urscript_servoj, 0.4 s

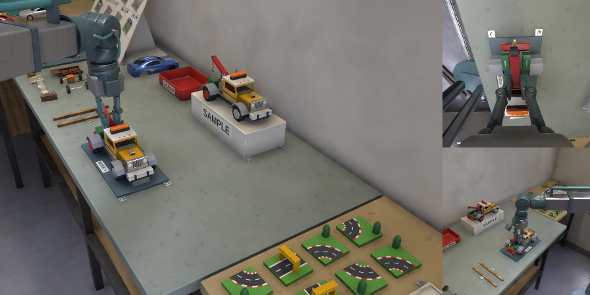R joints 41 82 86 86 0 -82 -58, 526 -407 86, 0 0 -100, 30 -95 0, 15. Torso joints 708. Base. Camera -474 -401 620, 82 -23 -53, -26 -96 1
servoj([0.7073, 1.4357, 0.086, 0.086, 0.0003, -1.4325, -1.0107])
rq_move(214)
set_torso([0.708])
set_base([0.000, 0.000, 0.0000])

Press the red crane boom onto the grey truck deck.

servoj([0.7073, 1.4233, 0.087, 0.087, 0.0003, -1.4203, -1.0106])
rq_move(255)
